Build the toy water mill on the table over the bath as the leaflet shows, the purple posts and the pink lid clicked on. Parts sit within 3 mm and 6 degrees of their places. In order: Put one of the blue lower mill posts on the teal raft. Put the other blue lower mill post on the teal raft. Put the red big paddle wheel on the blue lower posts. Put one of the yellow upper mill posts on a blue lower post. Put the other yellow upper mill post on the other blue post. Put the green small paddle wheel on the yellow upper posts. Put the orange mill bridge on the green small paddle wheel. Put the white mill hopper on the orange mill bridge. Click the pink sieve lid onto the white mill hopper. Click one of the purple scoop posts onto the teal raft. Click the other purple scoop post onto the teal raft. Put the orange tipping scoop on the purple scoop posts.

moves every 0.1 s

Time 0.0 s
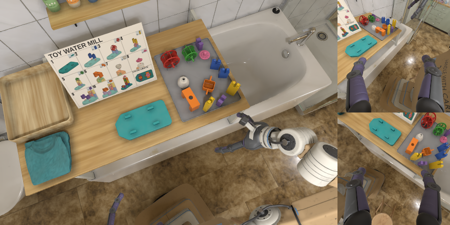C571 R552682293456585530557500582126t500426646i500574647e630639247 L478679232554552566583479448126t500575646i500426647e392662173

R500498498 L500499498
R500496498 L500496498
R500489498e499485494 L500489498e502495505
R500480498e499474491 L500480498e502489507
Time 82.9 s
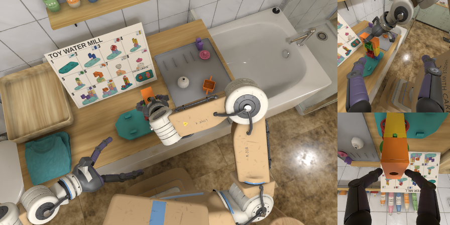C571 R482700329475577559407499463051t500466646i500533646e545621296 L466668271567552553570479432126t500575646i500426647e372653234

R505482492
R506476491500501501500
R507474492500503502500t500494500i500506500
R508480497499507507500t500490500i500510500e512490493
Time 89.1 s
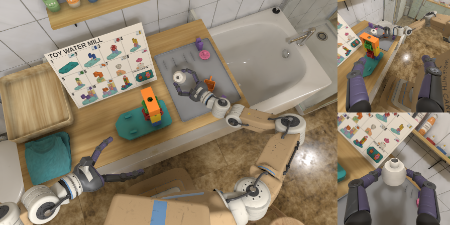C571 R513726366430519569549444566051t500466646i500534646e604684294 L466668271567552553570479432126t500575646i500426647e372653234

R488476485525488486500
R488477485526488486500
R488478485526489486500e500493502
R488478485526489487500
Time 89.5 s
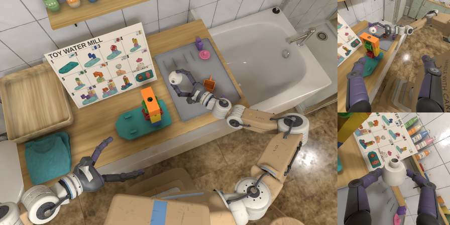C571 R508716360422511562525415546051t500466646i500534646e605682293 L466668271567552553570479432126t500575646i500426647e372653234

R488477484527489487500
R488478484528490488500
R488478484528491489500
R488479484529492489500
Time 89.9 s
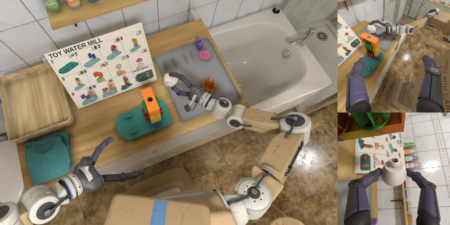C571 R503708354415502553504401511051t500466646i500534646e606680294 L466668271567552553570479432126t500575646i500426647e372653234

R488479484529492490500
R488478484529493491500
R488479484529493492500
R488479484530494492500e495497505
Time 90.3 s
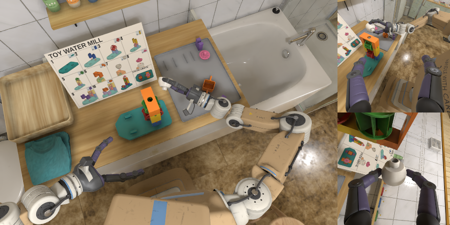C571 R498699348410493544492406468051t500466646i500534646e606679294 L466668271567552553570479432126t500575646i500426647e372653234

R488480485530495493500e494496506
R487480484531495494500e494497506
R487480483531496495500e493499506
R487481484531497496500e493500506
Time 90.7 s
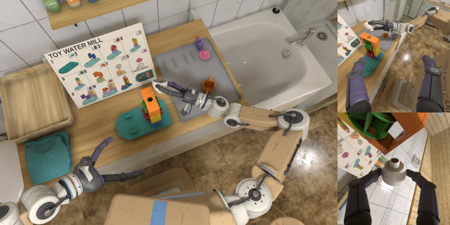C571 R492691341407484533487430430051t500466646i500534646e604678296 L466668271567552553570479432126t500575646i500426647e372653234

R487481484531497497500e491500507
R487482484531498497500e491499507
R488484484531499498500e490500507
R487486483531499500500
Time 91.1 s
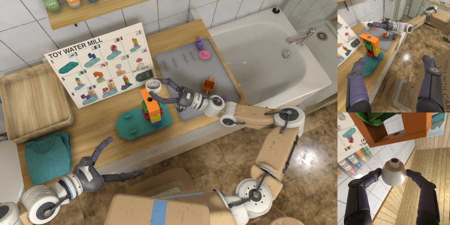C571 R487684335405476522487468406051t500466646i500534646e600677299 L466668271567552553570479432126t500575646i500426647e372653234

R489491485527500501500
R491497488522501501500
R493506490517501500500
R495515493512500500500
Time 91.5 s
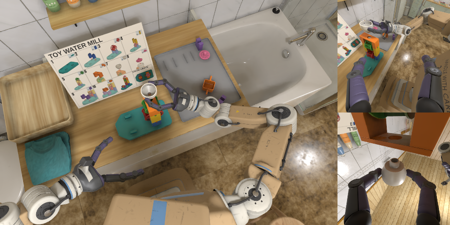C571 R483685330406470514486497401051t500466646i500534646e596680301 L466668271567552553570479432126t500575646i500426647e372653234

R497517496506500501500
R499514498
R500508498
hold
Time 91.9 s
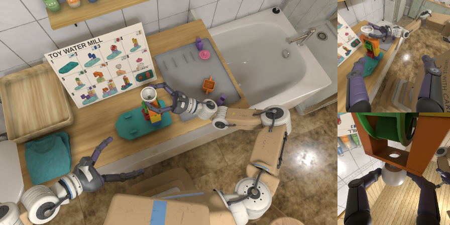C571 R483691330406469513486500401051t500466646i500534646e594684301 L466668271567552553570479432126t500575646i500426647e372653234

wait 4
R499498499
hold
R499498498
hold
hold
R500499499500500499500
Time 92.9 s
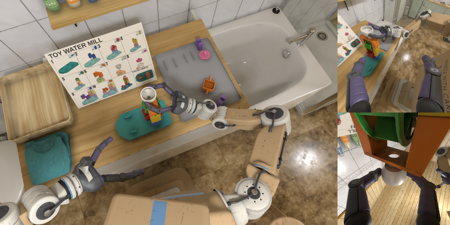C571 R483690330406469513486500401051t500466646i500534646e594684301 L466668271567552553570479432126t500575646i500426647e372653234

R500500499
R501502499501500498500
R501504499
R500504499
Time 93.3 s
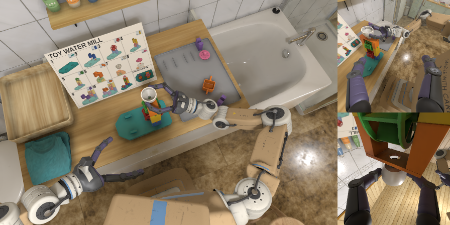C571 R483692330405471513486501401051t500466646i500534646e594684301 L466668271567552553570479432126t500575646i500426647e372653234

R499505498
R499504498
R500504499
R500505499
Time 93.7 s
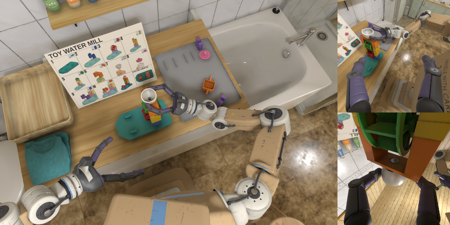C571 R483694330405471513486501401051t500466646i500534646e593685301 L466668271567552553570479432126t500575646i500426647e372653234

R500505498
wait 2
Rt500516497i500476494
Rt500507499i500490498
Rt500499500i500501500
Rt500497500i500503500
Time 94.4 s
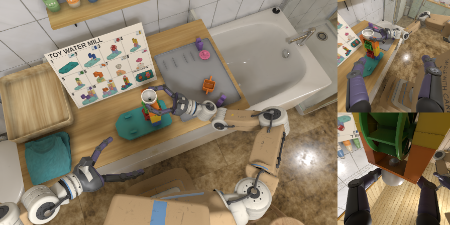C571 R483696330405470513486501401055t500464646i500535646e593686301 L466668271567552553570479432126t500575646i500426647e372653234

R500500499t500496500i500504500
Rt500495500i500505500
hold
hold
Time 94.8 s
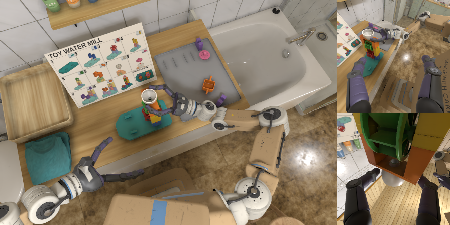C571 R483696330405471513486501401064t500459646i500540646e593686301 L466668271567552553570479432126t500575646i500426647e372653234

hold
R503492498e501493502
R506483498
R508472498
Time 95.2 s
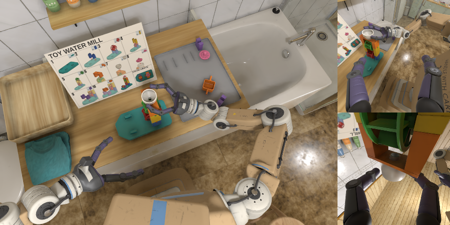C571 R484692330405471513486500401065t500459646i500540646e594684301 L466668271567552553570479432126t500575646i500426647e372653234

R508465498501501499500t500504500i500496500
R508466501504503498500t500512500i500488500
R509471505508506496500t500512500i500488500
R512481509513509493500t500512500i500488500
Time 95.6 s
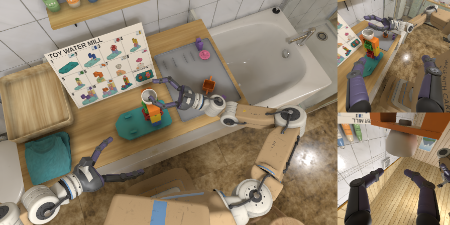C571 R488679331405473517480509402044t500470646i500530647e601676298 L466668271567552553570479432126t500575646i500426647e372653234

R515490513517512491500t500502500i500498500
R517499516520514488500t500507498i500490498
R518505518521515486500t500504500i500495500
R518509518521515485500t500504500
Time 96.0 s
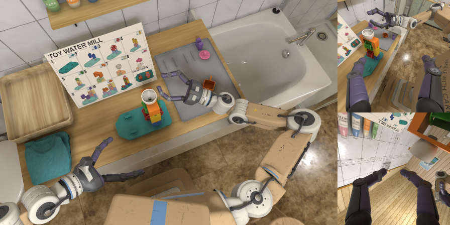C571 R496680339406484530466540415029t500477646i500523646e607672294 L466668271567552553570479432126t500575646i500426647e372653234

R517511519521515484500t500504499i500495499
R517512519521514483500t500501500i500499500
R518513519521513482500t500505499i500493498e506492495
R518514519521512481500t500499501i500502501e505495495
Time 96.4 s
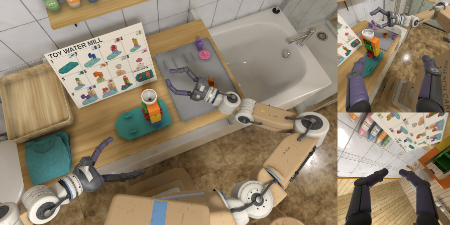C571 R503686348411495545466571439022t500480645i500518645e611670290 L466668271567552553570479432126t500575646i500426647e372653234

R517515520520512480500t500498501e504495497
R517516520519512478500e503497497
R518515520518511478500
R518516520517509477500
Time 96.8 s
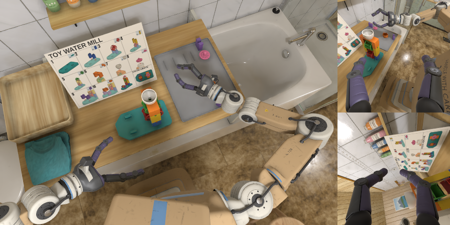C571 R511694357419508559484593466028t500478646i500522646e613668288 L466668271567552553570479432126t500575646i500426647e372653234

R518518521517509476500
R518518521516508475500
R518519521514508474500
R517518521513507473500
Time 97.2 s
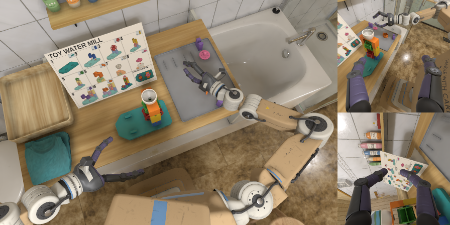C571 R520703367432521570517598487028t500478646i500522646e612668289 L466668271567552553570479432126t500575646i500426647e372653234

R518520522512506472500
R519519522511504472500e491493511
R519520523510504472500
R520520524509503470500
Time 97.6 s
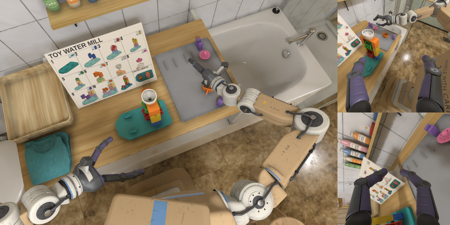C571 R528713377448534578555584500028t500478646i500522646e609666292 L466668271567552553570479432126t500575646i500426647e372653234

R519522524507502470500
R519521525505501470500
R520522526503500470500
R520523526502499470500
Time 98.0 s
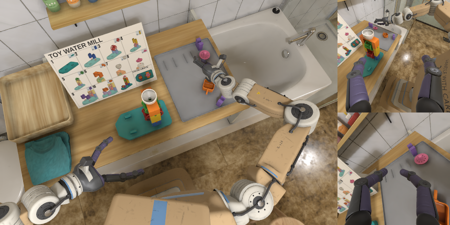C571 R537723389466548581585553505028t500478646i500522646e602664298 L466668271567552553570479432126t500575646i500426647e372653234

R520524526501498469500
R520525526499497471500
R519524526497496473500e467505518
R516522523496496477500e469511515
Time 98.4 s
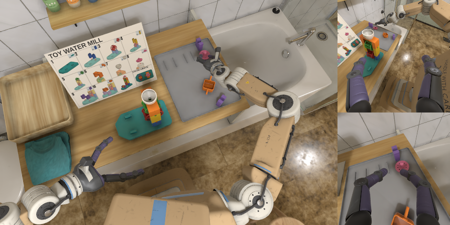C571 R546734401483560578598515510028t500478646i500522646e591664305 L466668271567552553570479432126t500575646i500426647e372653234

R512519520496497482500
R508515515498498488500
R503511510499499494500
R500506504
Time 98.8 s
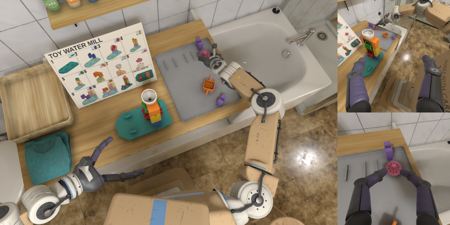C571 R550741407490565576599501513028t500478646i500522646e581668309 L466668271567552553570479432126t500575646i500426647e372653234

hold
R500499498
hold
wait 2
R498506505500500499500
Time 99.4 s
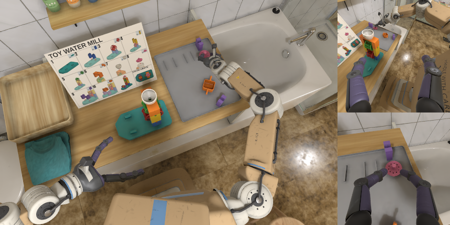C571 R549741407490564576599501512028t500478646i500522646e580668310 L466668271567552553570479432126t500575646i500426647e372653234

R498514512
R497518515
R497517514501500500500t500501500
R498513510t500508498i500490497
